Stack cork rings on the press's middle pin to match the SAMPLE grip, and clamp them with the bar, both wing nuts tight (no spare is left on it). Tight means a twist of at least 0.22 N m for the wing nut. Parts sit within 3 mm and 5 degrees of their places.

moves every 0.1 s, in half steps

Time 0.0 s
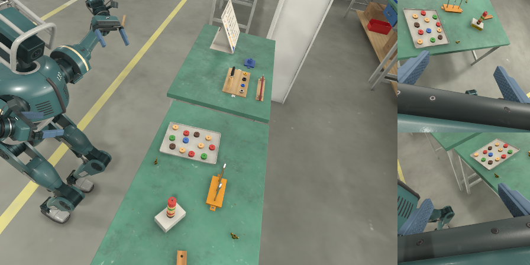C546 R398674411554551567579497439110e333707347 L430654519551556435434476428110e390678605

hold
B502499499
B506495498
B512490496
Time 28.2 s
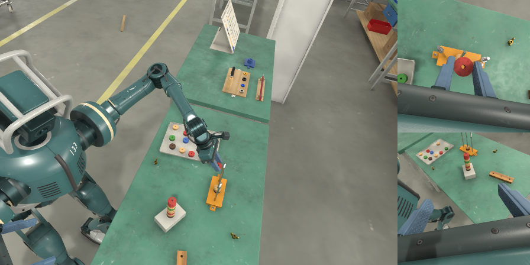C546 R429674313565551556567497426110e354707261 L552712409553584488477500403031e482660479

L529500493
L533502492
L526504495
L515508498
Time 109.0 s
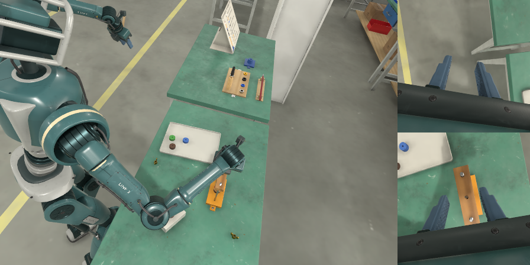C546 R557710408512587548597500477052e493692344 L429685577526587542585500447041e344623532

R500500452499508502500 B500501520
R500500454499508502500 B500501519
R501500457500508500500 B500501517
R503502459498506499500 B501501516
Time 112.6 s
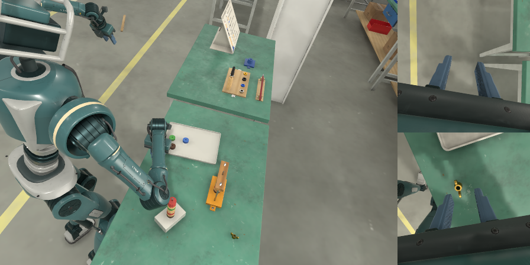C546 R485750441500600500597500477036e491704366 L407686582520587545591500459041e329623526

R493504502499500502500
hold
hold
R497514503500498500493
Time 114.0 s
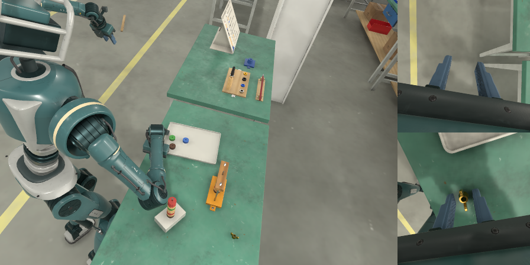C546 R483760442500600500598500478029e489706367 L407685582520587545591500459041e329623526

hold
R500500500
hold
hold
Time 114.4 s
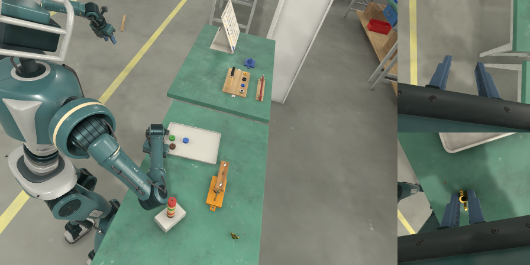C546 R483760442500600500598500478014e489706367 L407685582520587545591500459041e329623526

hold
R500488500
R502466501
R511446499500502500500
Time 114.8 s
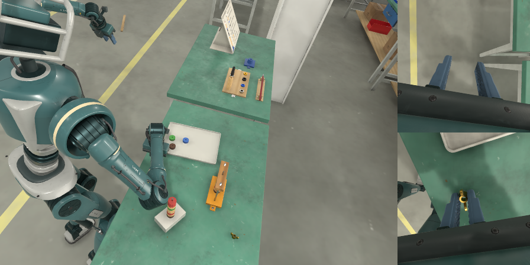C546 R483757442500600500598500478014e490705367 L407685582520587545591500459041e329623526

R527434493500506500500
R547436486500514500500e536460489
R567444481500524500500e538452481
R581450476500528500500
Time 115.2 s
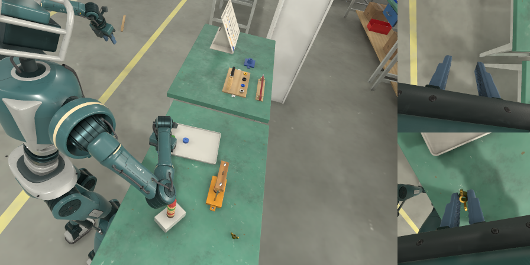C546 R493743439500600500595500468014e497698364 L407685582520587545591500459041e329623526

R585452475500528500500
R587452476500526500500
R587452476500526500500
R588452474498528499500
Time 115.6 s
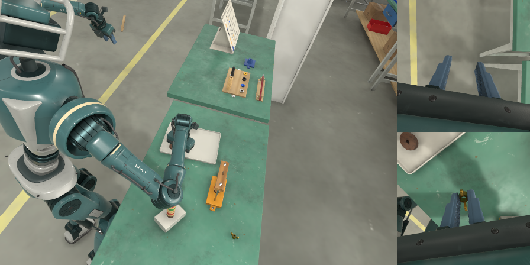C546 R512733433500600501586500449014e501690360 L407685582520587545591500459041e329623526

R588452474498528499500e521460489
R585454475500528500500e523454490
R585454475500530500500
R583460476501530498500
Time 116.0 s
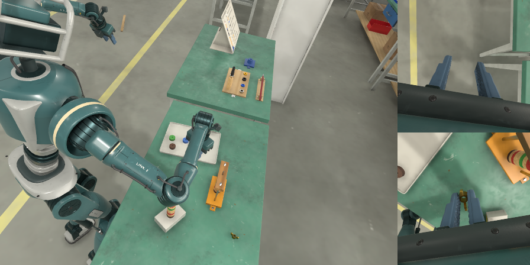C546 R530722427499600500573500432014e506681358 L407685582520587545591500459041e329623526

R580466478501528498500
R578474477500524500500
R585480475500522500500
R578488477501518498500
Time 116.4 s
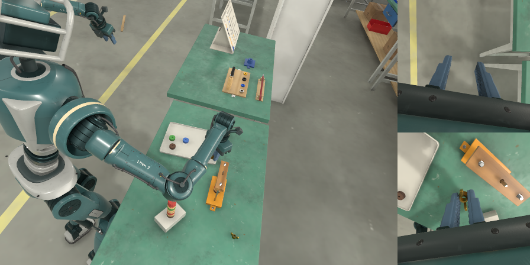C546 R549716422499600500558501419014e509677360 L407685582520587545591500459041e329623526

R558496482499514498500
R536500489498508499500
R516500496
hold
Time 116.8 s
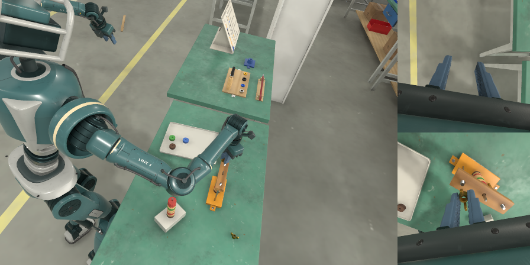C546 R557716419500600500553500415014e510676363 L407685582520587545591500459041e329623526

R500500500501500498500
hold
hold
R505508505
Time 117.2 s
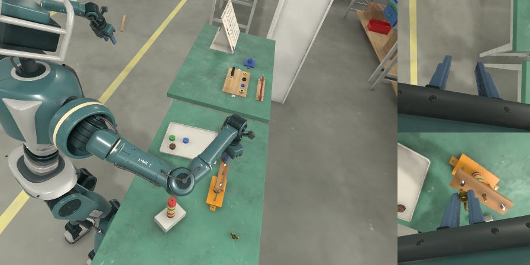C546 R557716419500600500553500415014e510676363 L407685582520587545591500459041e329623526

R510516509
R511522507
R507520504
R502518501
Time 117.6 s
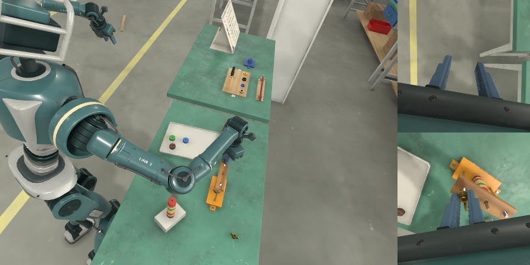C546 R559720420500600500553500415014e510677365 L407685582520587545591500459041e329623526

R500516500
R500516500
R500512500
R500510500
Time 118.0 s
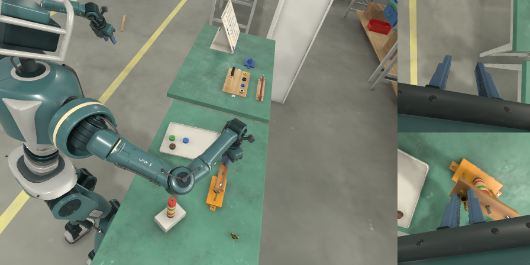C546 R560723420501600500553500415014e509678365 L407685582520587545591500459041e329623526

hold
hold
hold
R498504499499544502500
R498504499499588502500
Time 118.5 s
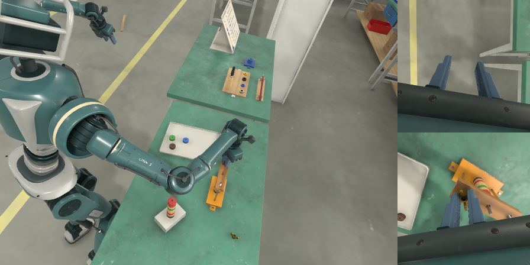C546 R560723420501600500541500409014e509678366 L407685582520587545591500459041e329623526

R498504499499604502500e493520511
R498504499500606500500
R498504499500606500500
R498504499499606502500
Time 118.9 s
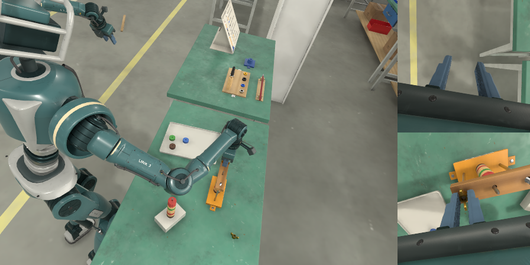C546 R560723420501600500466500406014e508682367 L407685582520587545591500459041e329623526

R498504499501606502500
R498504499499598502522e498504501
R498504499499562502500
hold
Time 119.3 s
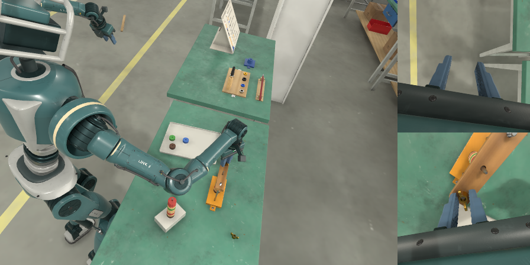C546 R559723420500600500416500446024e508683368 L407685582520587545591500459041e329623526

R500500500500504500500
hold
hold
hold
hold
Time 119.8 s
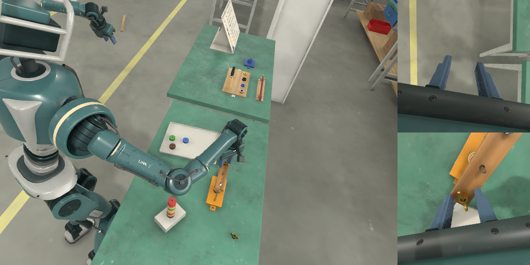C546 R559723420500600500415500448036e508683368 L407685582520587545591500459041e329623526

R496498522500490500500
R496498540500480500500
R507500545500476500500
R521502537500476500500
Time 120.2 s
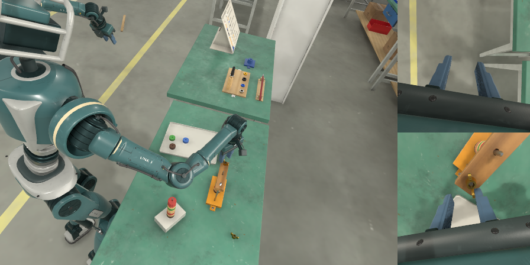C546 R560723428499600500423499436037e509683374 L407685582520587545591500459041e329623526

R531500516500476500500
R537500500501476498500
R535500486501476498500
R528500479501476498500
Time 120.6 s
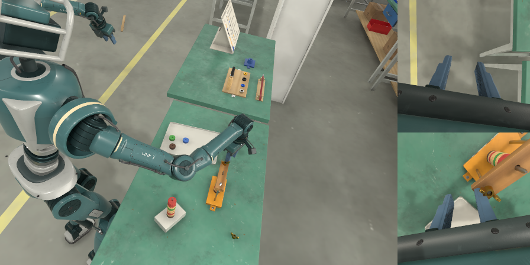C546 R567723428500600500436500423036e511679379 L407685582520587545591500459041e329623526

R513500466501476498500
R493500463500476500500
R475500469500476500500
R462500480500476500500
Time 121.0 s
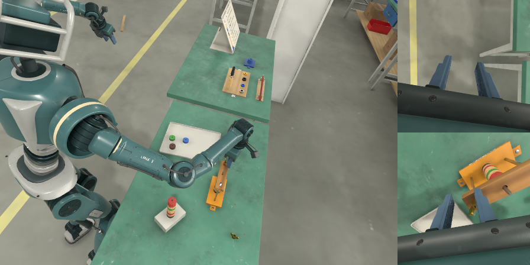C546 R565723421501600501451501413035e510679372 L407685582520587545591500459041e329623526

R455502496499476502500
R455502513498476501500
R464500528498476501500
R476500537500476500500
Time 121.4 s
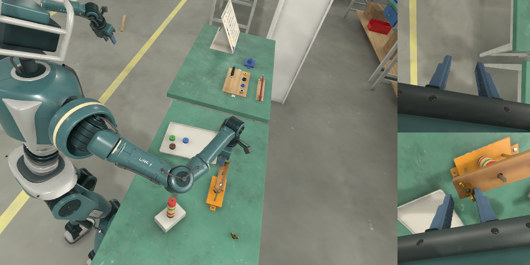C546 R557723425500600499467500405036e509680368 L407685582520587545591500459041e329623526

R496500540502476501500
R513500537502476501500
R526500526502476501500
R533500507500476500500
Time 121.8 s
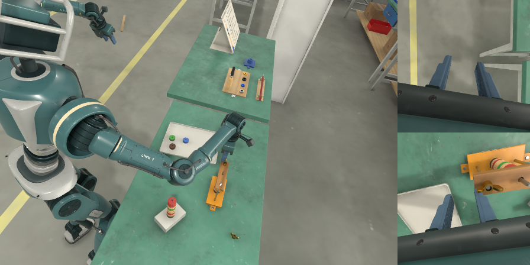C546 R560724431500600500485500401036e510680375 L407685582520587545591500459041e329623526

R536500489500476500500
R533500478500476500500
R517500467501478498500
R498500460501478498500
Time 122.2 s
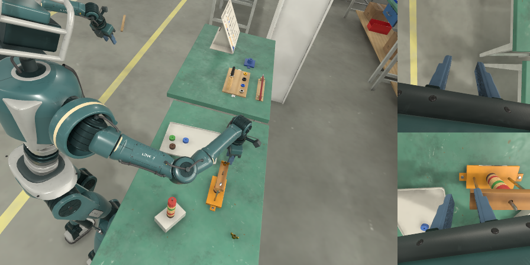C546 R565723426500600501503501400035e511677375 L407686582520587545591500459041e329623526

R479500463500476500500
R463500476498476499500
R454500488498476499500
R449500497499476502500e489508470
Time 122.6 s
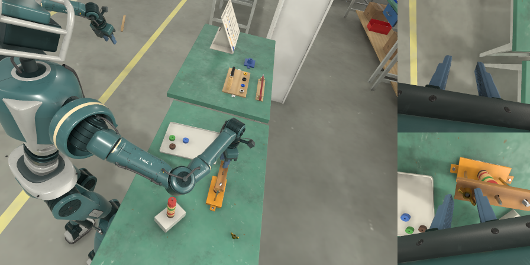C546 R557723422500600500521500402036e510678365 L407685582520587545591500458041e329623526

R461500514499476502500
R475502533500476500500
R496502538500476500500
R513500537500476500500
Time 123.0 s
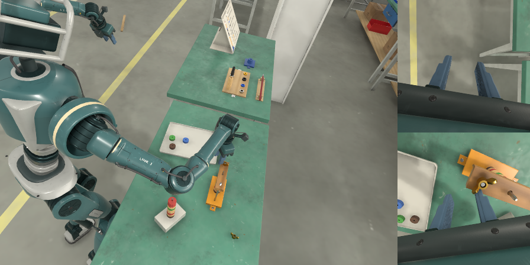C546 R553724427500600500538500408036e509679367 L407685582520587545591500459041e329623526

R526498528500476500500
R532500519502476501500
R536500497502476501500
R531500477500476500500
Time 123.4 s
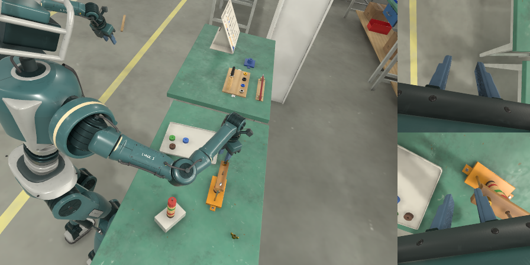C546 R560724429499600500554501416035e511678374 L407685582520587545591500459041e329623526

R516500463501478498500
R501500457501476498500
R485500457498476499500
R470500463498478499500
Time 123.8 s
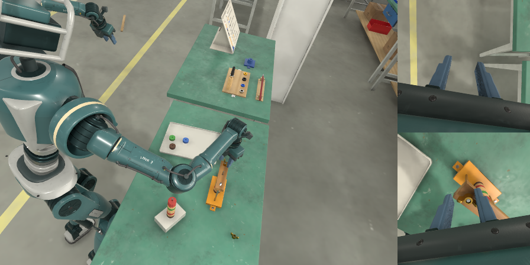C546 R559724422500600500569500427036e510676366 L407685582520587545591500459041e329623526

R461500477500478500500
R456500493499476502500
R463500513499476502500
R472502528499476502500
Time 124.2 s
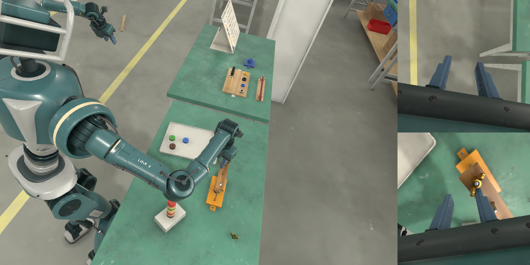C546 R551724421500600500580500440037e509675359 L407685582520587545591500458041e329623526

R488500536500476500500
R507500535500476500500
R523500529502476501500
R531500525502476501500
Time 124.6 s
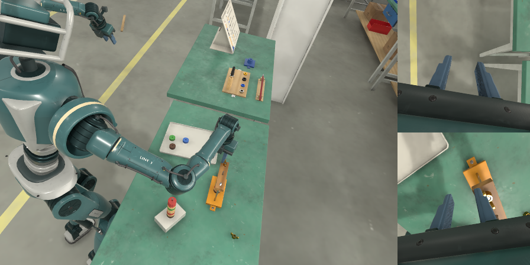C546 R553724427500600500590500456036e510676365 L407685582520587545591500459041e329623526

R536500503500476500500
R534500480500476500500
R524500465501476498500
R505500456501476498500
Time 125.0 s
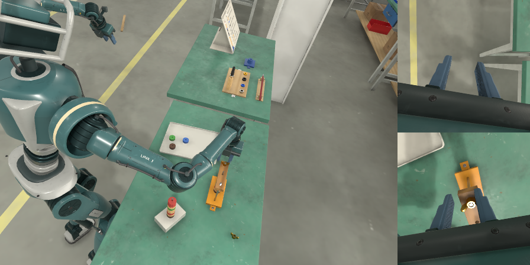C546 R558724424500600500596500473036e511675367 L407685582520587545591500459041e329623526

R492500452500476500500
R489500454500478500500
R500500475500488500500
R512500503500496500500
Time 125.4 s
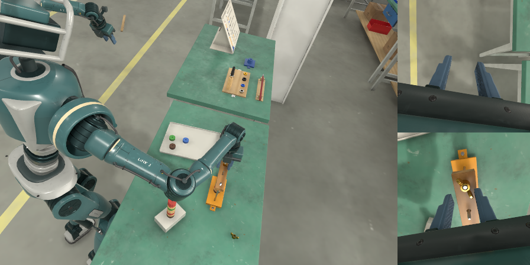C546 R558724416500600501599500485036e510672358 L407685582521587545591500458041e329623526

R513502520
R510500525
R504500516
hold
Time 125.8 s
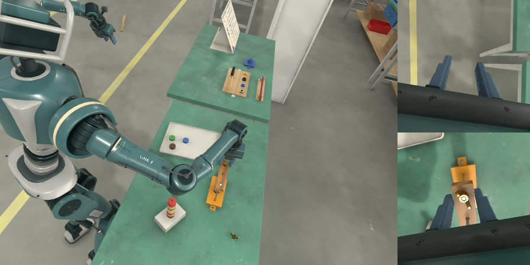C546 R560724420500600500599500486036e511674364 L407685582520587545591500459041e329623526

R500500500
hold
R500500500500500500464
hold
R500500500
hold
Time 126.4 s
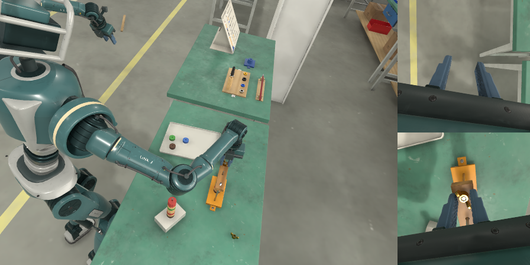C546 R560724420500600500599500486017e511674364 L407685582520587545591500459041e329623526

hold
hold
R500500500500508500500
R500500500500544500500
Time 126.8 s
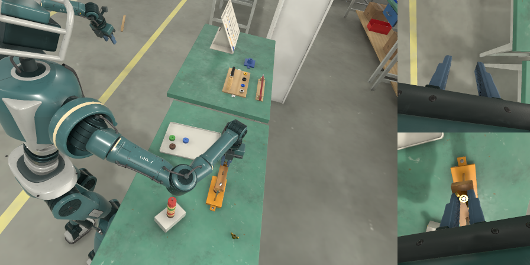C546 R560724420500600500599500483015e511674364 L407685582520587545591500459041e329623526

R500500500500582500500e497514505
R500500500500600500500
R500500500500604500500
R500500500500604500500
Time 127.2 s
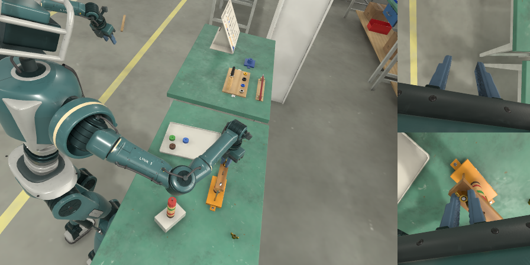C546 R560724420500600500566500424015e510676364 L407685582520587545591500459041e329623526

R500500500500604500500
R500500500500604500500
R500500500500606500500
R500500500500606500500
